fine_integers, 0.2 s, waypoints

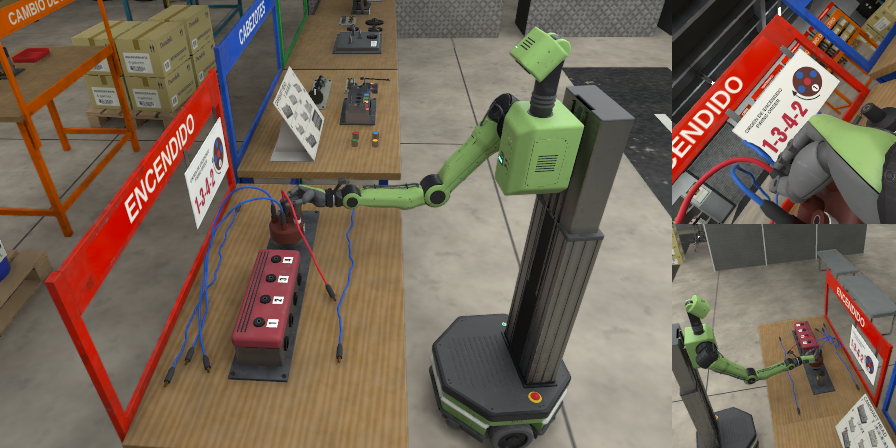R 792 -91 198, 77 63 -1, 63 -77 6, 9, tips 17 31 125, 22 55 127, 5 55 126, -12 52 122. Base. Camera 679 1340 1149, -3 -81 -59, -100 6 -3
79195,-9112,19849,-18346,-7200,-18584,910,1743,3073,12483,2218,5473,12684,475,5493,12552,-1224,5153,12158,0,0,0

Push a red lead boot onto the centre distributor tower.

79248,-9061,20590,-18445,-7190,-18516,0,1934,6655,10895,1887,3138,11627,460,4662,12074,-1191,4767,11992,15,0,-3
